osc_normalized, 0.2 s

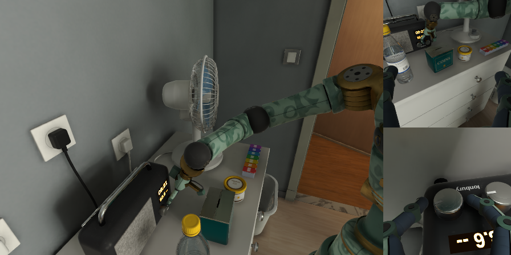R 534 -266 59, 37 -24 -90, 69 72 9, 34, tips 0 -23 97, 0 22 97. L 324 101 246, 26 -94 -24, -96 -25 -9, 83, tips 0 50 96, 0 -49 97. Camera 622 166 521, -30 -83 -48, -93 36 -5

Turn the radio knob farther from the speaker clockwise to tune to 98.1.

[0.000, 0.003, 0.001, -0.030, 0.034, -0.001, 0.18, 0.000, 0.000, 0.000, 0.000, 0.000, 0.000, 0.000, 0.000, 0.000, 0.000, 0.000, 0.000, -1.00, 0.000, 0.000, 0.000, 0.000, 0.000, 0.000]
